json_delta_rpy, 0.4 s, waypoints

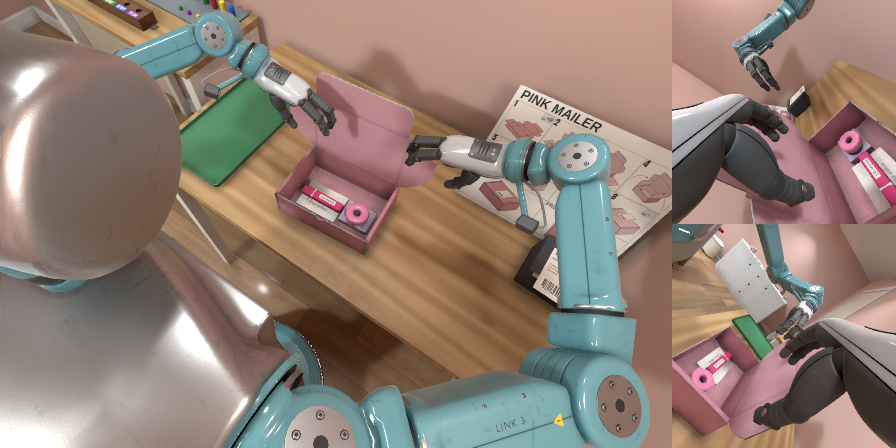R 516 -173 1053, 13 40 -90, -18 91 38, 71, tips 15 4 124, 21 89 125, 4 90 125. L 496 87 1022, 17 -33 -93, -9 93 -35, 71, tips 15 -4 124, 22 -90 126, 4 -89 125. Base. Camera 112 -226 1553, 39 24 -89, 56 -83 2

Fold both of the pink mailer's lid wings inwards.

{"right": {"position": {"x": 22.6, "y": 31.1, "z": 8.2}, "rotation": {"roll": 2.4, "pitch": -4.1, "yaw": 21.6}, "thumb": {"thumb_x": 0.1, "thumb_y": 0.3, "thumb_z": -0.1}, "middle": {"middle_x": 0.0, "middle_y": 0.1, "middle_z": -0.1}}, "left": {"position": {"x": 17.8, "y": 51.0, "z": 35.0}, "rotation": {"roll": -2.1, "pitch": -8.4, "yaw": -26.4}, "thumb": {"thumb_x": 0.1, "thumb_y": 0.0, "thumb_z": 0.0}, "index": {"index_x": 0.0, "index_y": -0.2, "index_z": 0.0}, "middle": {"middle_x": 0.1, "middle_y": 0.5, "middle_z": 0.0}}, "base": {"forward": -0.2, "left": 0.0, "turn_left": 0.0}}
